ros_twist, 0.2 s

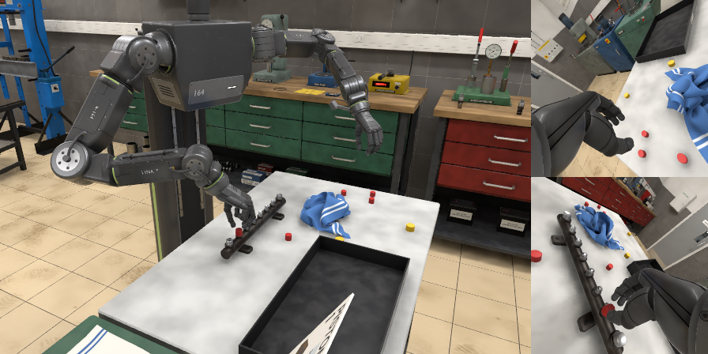R 364 -126 78, -1 -1 -100, 64 77 -1, 15, tips 13 25 105, 20 52 105, 5 52 106, -8 36 48, -19 35 43. L 404 361 174, 0 0 -100, -97 26 0, 30, tips 13 -18 104, 18 -61 105, 4 -61 105, -10 -61 102, -23 -62 92. Base. Camera 1074 -710 603, -66 63 -40, 69 73 1

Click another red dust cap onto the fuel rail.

right_twist: {linear: {x: 0.041, y: 0.100, z: 0.111}, angular: {x: 0.00, y: 0.00, z: 0.00}}
right_gripper: {position: 0.028}
right_thumb: {thumb_x: 0.000, thumb_y: -0.028, thumb_z: 0.001}
right_index: {index_x: 0.000, index_y: 0.037, index_z: 0.000}
right_middle: {middle_x: 0.000, middle_y: 0.031, middle_z: 0.000}
right_ring: {ring_x: 0.000, ring_y: -0.008, ring_z: 0.014}
right_little: {little_x: 0.003, little_y: -0.003, little_z: 0.016}
left_twist: {linear: {x: 0.000, y: 0.000, z: 0.000}, angular: {x: 0.00, y: 0.00, z: 0.00}}
left_gripper: {position: 0.030}
left_thumb: {thumb_x: 0.000, thumb_y: 0.000, thumb_z: 0.000}
left_index: {index_x: 0.000, index_y: 0.000, index_z: 0.000}
left_middle: {middle_x: 0.000, middle_y: 0.000, middle_z: 0.000}
left_ring: {ring_x: 0.000, ring_y: 0.000, ring_z: 0.000}
left_little: {little_x: 0.000, little_y: 0.000, little_z: 0.000}
cmd_vel: {linear: {x: 0.000, y: 0.000}, angular: {z: 0.00}}
